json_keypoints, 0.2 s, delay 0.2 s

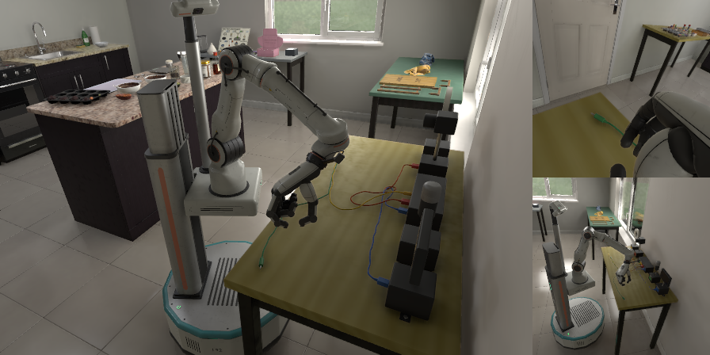R 330 -424 59, 6 -35 -93, -99 -15 -1, 15, tips 24 41 155, 24 92 157, 9 62 105, -14 57 94, -30 55 85. Base. Camera 325 -1231 681, -7 87 -49, 100 6 -4
{"arm": {"points": [323.1, -381.7, 171.5, 347.5, -421.4, 59.6, 313.2, -426.5, 59.3], "thumb": [23.8, 41.2, 154.8], "index": [24.2, 92.4, 156.9], "middle": [9.1, 61.9, 105.4], "ring": [-13.8, 57.2, 93.9], "little": [-30.0, 55.4, 84.8]}, "base": [0.0, 0.0, 0.000]}

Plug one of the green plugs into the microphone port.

{"arm": {"points": [261.4, -449.6, 154.2, 278.8, -480.4, 38.2, 243.9, -480.3, 38.2], "thumb": [23.8, 41.1, 154.8], "index": [24.0, 91.9, 156.8], "middle": [8.3, 62.1, 105.9], "ring": [-13.9, 57.5, 93.2], "little": [-30.4, 56.3, 84.1]}}
